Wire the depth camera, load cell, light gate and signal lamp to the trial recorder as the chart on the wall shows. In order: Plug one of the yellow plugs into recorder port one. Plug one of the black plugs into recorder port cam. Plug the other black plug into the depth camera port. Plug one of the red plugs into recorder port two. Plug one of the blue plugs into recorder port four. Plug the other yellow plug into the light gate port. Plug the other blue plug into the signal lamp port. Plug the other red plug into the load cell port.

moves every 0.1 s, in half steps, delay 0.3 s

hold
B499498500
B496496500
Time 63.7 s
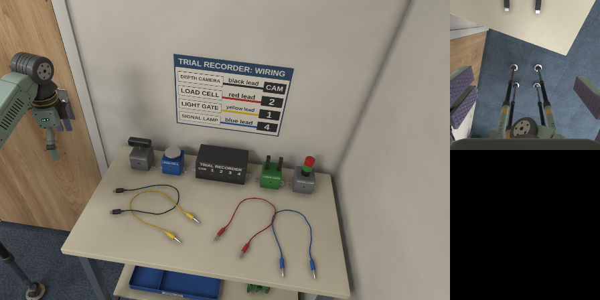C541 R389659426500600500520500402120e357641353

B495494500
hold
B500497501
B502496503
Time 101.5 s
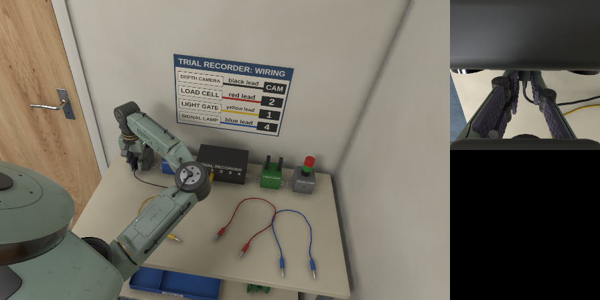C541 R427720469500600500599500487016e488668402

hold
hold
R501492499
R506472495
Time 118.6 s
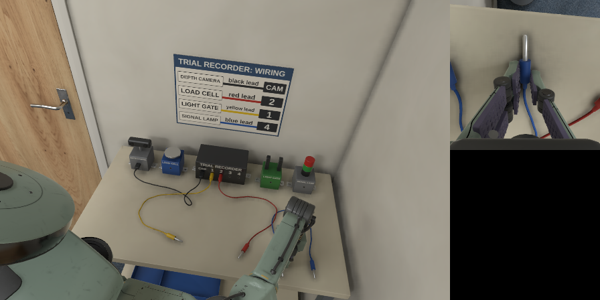C541 R561729379500600500400500506013e509667305

R474436543500426500500e503480530
R467456552499422501500e507490534
R462478559499420501500e514504536
R463490561500422500500e516508535
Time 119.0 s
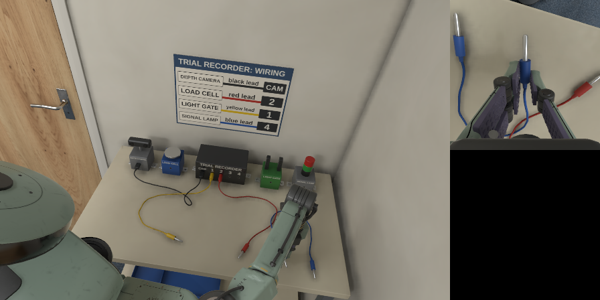C541 R560716382500600500402500482013e508663308

R465496559501420501500e516512535
R465498557501418501500e514512536
R468500554500420500500
R468500554500418500500
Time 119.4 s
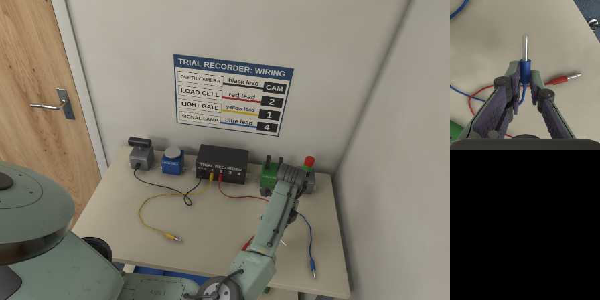C541 R552710393500600500426500433013e510663315

R468500554500420500500e513514537
R468500554501420499500e510510537
R465500554501420499500e510510540
R465500554500420500500e510514543
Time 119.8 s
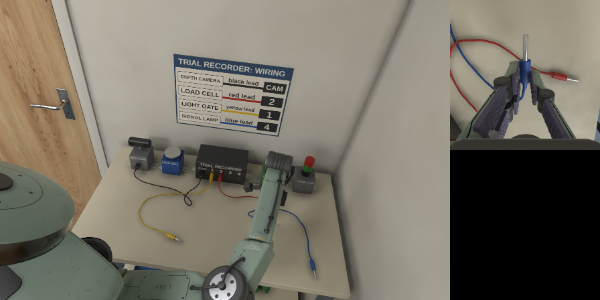C541 R546710405500600500476500403013e513666322

R467500555500418500500e508512547
R466500558500420500500e505512550
R463502561500418500500e505514553
R465504562500420500500e503512557
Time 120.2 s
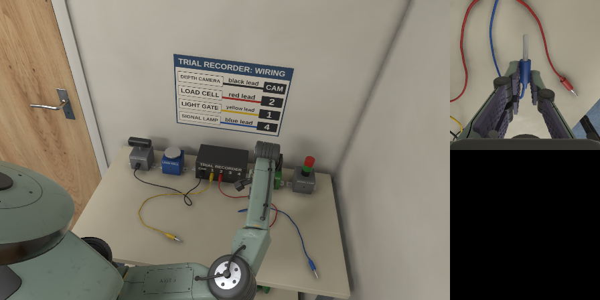C541 R539710416500600500533500405013e515668331

R465512565500422500500e502514558
R466522569501424499500e500518562
R473532565503434500500e500524557
R483540556501450499500e499524547
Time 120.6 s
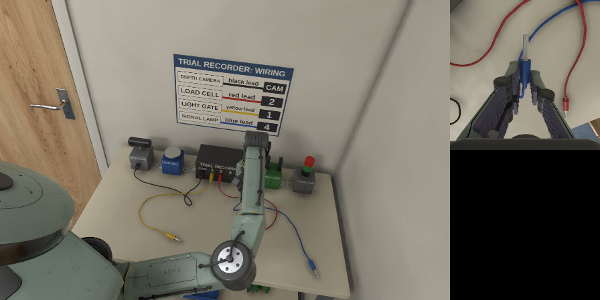C541 R532710428500600500579500439013e517671342

R493538539500470500500
R498532524500486500500
R501518513
R501508504
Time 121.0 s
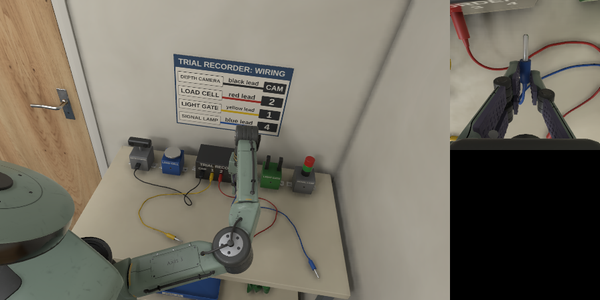C541 R526716442500600500598500481013e517675354

hold
hold
hold
R501498501
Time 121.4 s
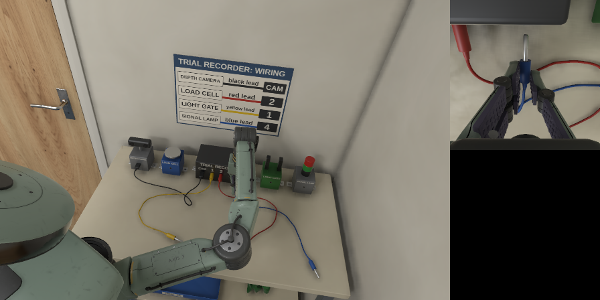C541 R526720445500600500599500487013e517677357

R501498504
R500500506500498500500
R498502507
R500500508
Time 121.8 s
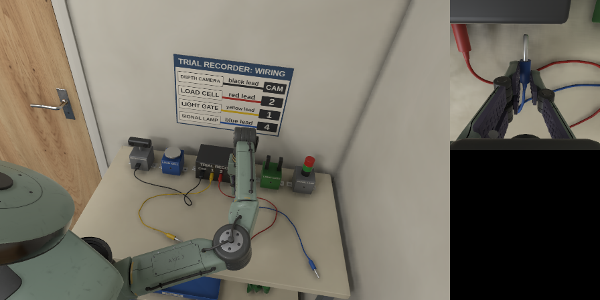C541 R526720445500600500599500487013e517677357

R501500510
R502500511
R502500511
R501500513
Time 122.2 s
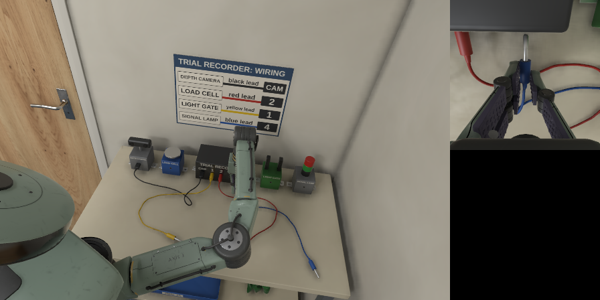C541 R526720446500600500599500488013e516678358

R501500513
R501498513
R501498510
R502500511
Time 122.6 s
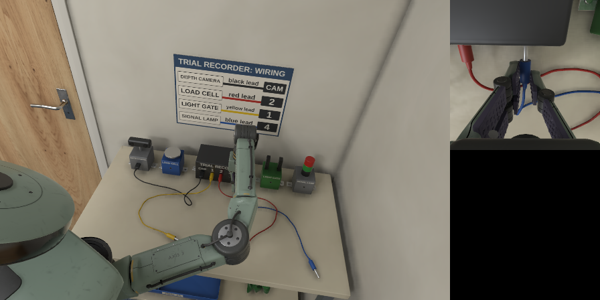C541 R526721449499600500599501488013e516678361

R501500513
R502500514
R502500514
R502500514
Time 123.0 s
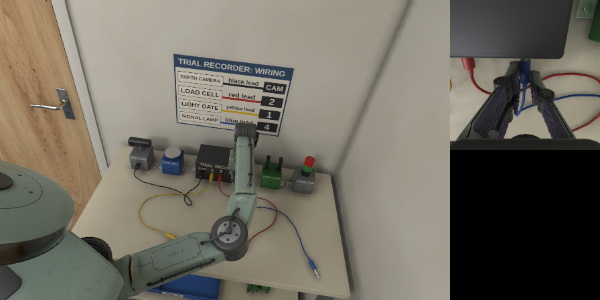C541 R527720451499600499599501488013e515678364

R502500517
R502500520
R502500523
R505500526
